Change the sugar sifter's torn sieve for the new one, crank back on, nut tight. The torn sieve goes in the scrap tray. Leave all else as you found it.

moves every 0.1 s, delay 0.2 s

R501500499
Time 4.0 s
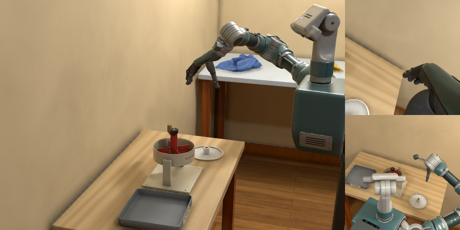C520 R532635706501600500409501541096t515488623i521606624m504606625r487607622l472604602e605611756

hold
R500499498i501500500r500489501l500498501
R500499498i502500500m501500500r500458494l502476507
Rm502500500r502436467l506446496
Rm502500500r503448447l507438468
Ri501500500r502476454l504461454
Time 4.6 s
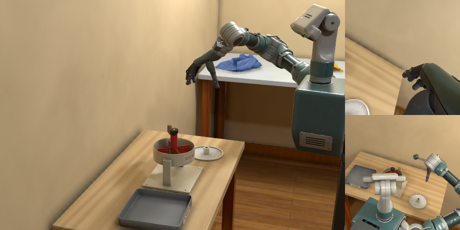C520 R532635705501600500409501541096t515488623i522605624m504606625r487579621l473591608e605611756

Rr501496475l502487462
Rr500500493l500501483
hold
Rr500500498 B500505500
Rl501500499 B500518500
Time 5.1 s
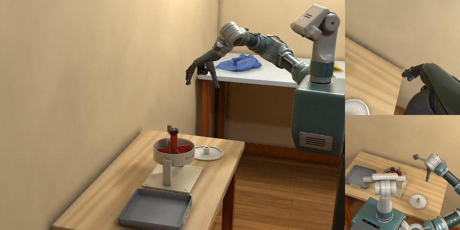C520 R532635706501600500409501541096t515488623i524605624m506606625r490540568l478539561e605611756

B500535500
B500549500
B500554500
B500550500
B500538500
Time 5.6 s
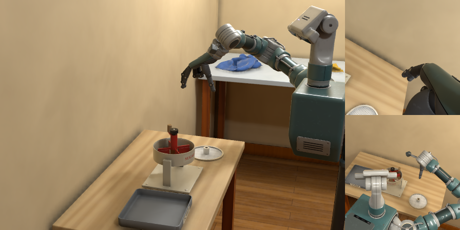C520 R526635692501600500409501541096t515488623i524605624m506606625r490540566l479539560e600611745

B500521500
hold
hold
hold
hold
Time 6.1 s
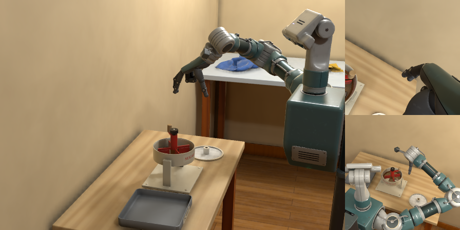C520 R520635679501600500409501541096t515488623i524605624m506606625r490540566l479539560e594611730

hold
hold
hold
hold
R501500499500501500500i500498501
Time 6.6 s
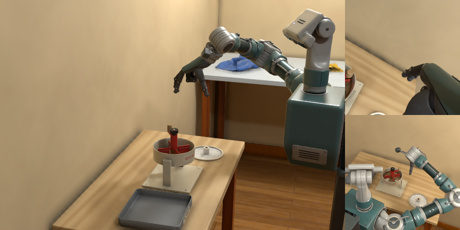C520 R520635680501600500409501541096t515488623i524605624m506606625r490540566l479539560e594611730

R500500497500505500500t500506501i500491501m500494500
R499500494500511500500t500511501i500486501m500488500
R497500491500518500500t500511501i500488500m500488500e485488489
R496501488500522500500t500512500i500490499m500488500e484477484
R495502485501524500500t500513500i500489500m500488500e483469479
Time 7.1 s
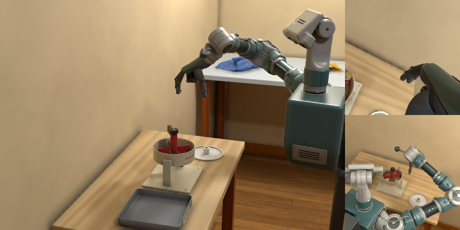C520 R520635679501600500414501551085t515496624i524594626m506598625r490540566l479539560e592610729

R494502483501525500500t500513500i500488500m500488500e482466475
R493503481500525500500t500513500i500487500m500488500e481466470
R492504479500525500500t500511500i500489500m500488500e480466466
R492504477500525500500t500510500i500495500m500489500e480468462
R491504476500525500500t500503500i500496500m500495500e480470459
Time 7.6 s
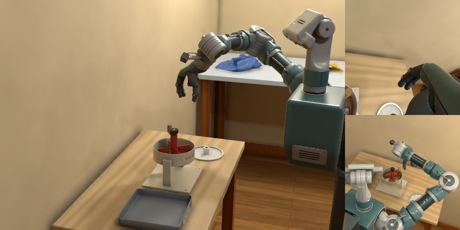C520 R517636671501600500443500582049t515514624i524576625m506580625r490540566l479539560e583595717

R491505476500525500500t500502500m500497500e481474456
R490506475500525500500t500499500i500499500e482477454
R490507475500525500500t500508499i500496500m500495499r500501499l500500499e483481453
R491507476500525500500t500502500i500499500m500499500r500501500e481491457
R492508478500525500500t500507499i500497499m500497499e477506467
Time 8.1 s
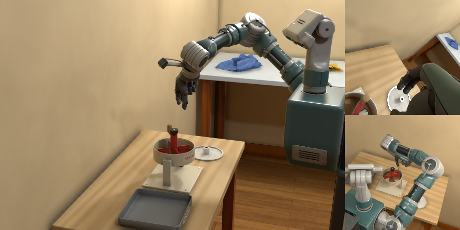C520 R512639660501600500485500599036t515520624i524571625m506572625r490540566l479539560e573580696

R492509479500525500500t500499500i500502500m500502500
R492509481500525500500
R493509482500525500500e479519478
R495510485500524500500e482517480
R496511487500524500500e487511479
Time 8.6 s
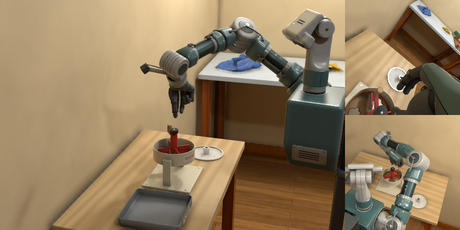C520 R507643650500600500525500597031t515524624i524570625m506570625r490541566l479539559e562582678

R497511491500520501500e491507483
R499511494500515501500e493507489
R500507497500508500500
R501503499
hold
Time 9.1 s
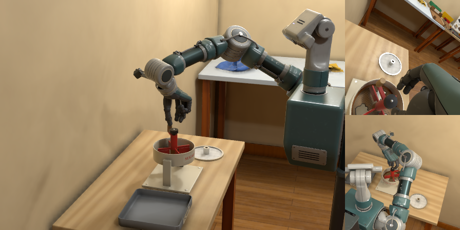C520 R505649644500600501560500580032t515523624i524571625m506571625r490541566l479539559e556587669

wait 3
R501499499
hold
R501499499500501500500
hold
hold
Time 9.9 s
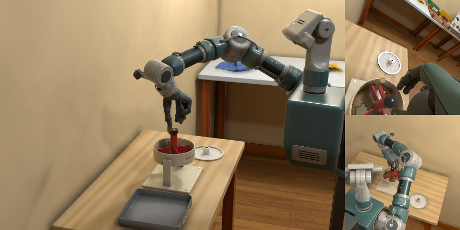C520 R505649644500600500561500579032t515523624i524571625m506571625r490541566l479539559e556588669

R502508500t500497500i500502500m500502500e498507506
R502515501t500500501i500499500m500501500e494514510
R501519501i500499500m500499500e493518510
R500517500t500502500i500497500e495516508
R501511499500499500500t500506500i500495500m500492500
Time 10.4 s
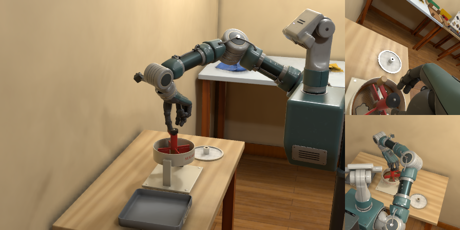C520 R505653645500600500561500579035t515522624i524571625m506572625r490541566l479539559e555590671

Rm500490500
Rt500505500i500495500m500496500
Rt500499500i500500499m500496500
R501499499500499500500t501514496i499493498m500495498r500500499
R501499499500498500500t503529490i498487496m500488495r500500497l500500497
R501499499500494501500t504539483i498481494m499483492l501500497
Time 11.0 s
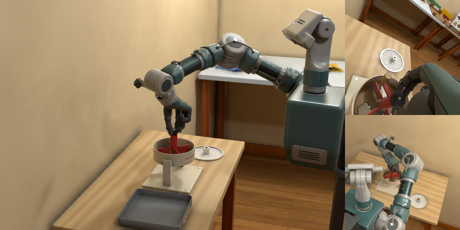C520 R505657645500600500561500579025t515526625i524567626m506565625r490541566l479539559e553594672

R501499500500490501500r500500497e500503506
R501499500500487500500i497480493m499483491r500500497l501501498
R501499501500486500500m500483492l500500498e500506509
R502499500500485500500r500500497l500500498
R502499500500483500500i497480493r500500497l500500498
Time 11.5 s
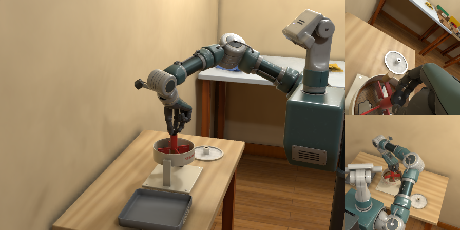C520 R505657644500600500550500586020t516529624i525566625m505562625r490540562l479539556e553595674

R501499500500481500500t500536483m501486493l500501498
R501499500500480500500t498535484r500501497l500501498
R500499501500476501500t496534485i498480493m501488494l500501498e507491509
R499499501500470501500t493534485
R499499501500459501500
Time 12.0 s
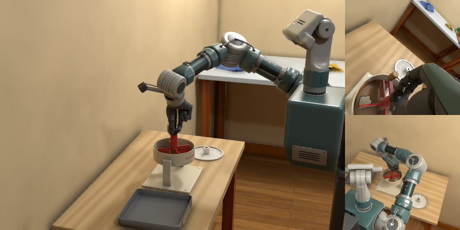C520 R506657644500600500522500598019t522529624i523567625m505560624r490541558l479540553e555594678

R499499501500449500500t492533486i498481494m501489495r499501499l500501499e518491530
R499498500501444501500t495532487i498482494m501487494
R500498500501443501500t500531487i497484494
R501498500500443501500t503530488i497485495r500501499e527507546
R501498500500443500500t504528489i497487495m499485493
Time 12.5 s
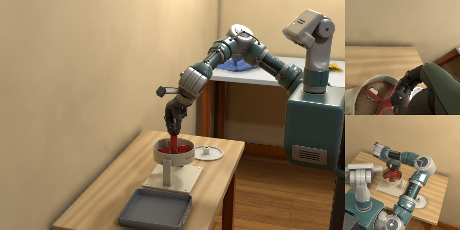C520 R505657645500600500450500587020t512529624i525565625m506564625r490542556l478542551e563589690

R501498500500443500500t505527490i497487496
R501498499500444501500m499486494e527524542
R501498499499447501500
R500498499499450501500
R500497499500453501500t503528489i497484494m500485493
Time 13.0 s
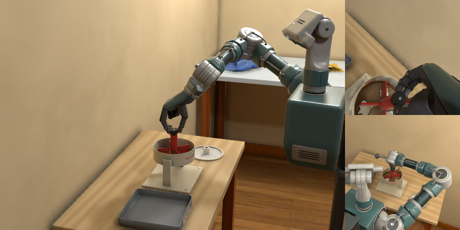C520 R505657645501600501401501515020t513529624i525565625m506564625r490543556l478542551e576597713

R500497499500454501500t503529488m500484492
R500497498500454500500e491542506
R500497499499451500500t504531487i497483494m500483492e481552498
R500498499499448500500t504533486i496482494
R500498498500445500500m500482492
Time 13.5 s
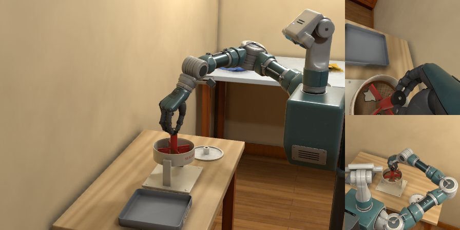C520 R505657645500600501429501429020t514529624i525565625m506564625r490543556l478542551e578613721

R501498498500444501500
R501498498500443500500t504532486i497481493e465504463
R502498498501443500500e467494459
R502498498501443501500t504531487i497482494m498483492
R502498499501444501500e471483453
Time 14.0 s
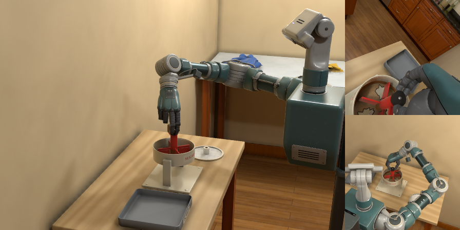C520 R505657645500600499517499402020t514529624i524566625m507564625r490543556l478542551e564627710

R502499499501449500500e478472456
R502499498502454500500e487463460
R502499499501459500500e493457462
R502499499501464501500e497455463
R502499500501472501500t502520494i499490497m501491496e500464469
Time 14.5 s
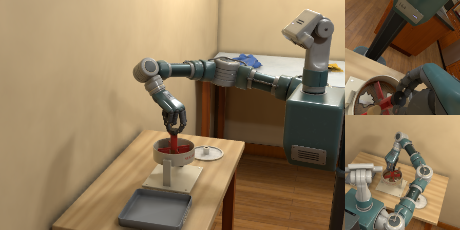C520 R505657645500600500589500455020t515529624i524565625m505563625r490543556l478542551e552616689

R502499500500484500500t500504499i500498499m500499499
R502499500500494500500t499499500i500501500m500501500
Rt499499500i499502500m499502500
Rt499499499i499502500m500502500
Rt499499499i500503500m500503500
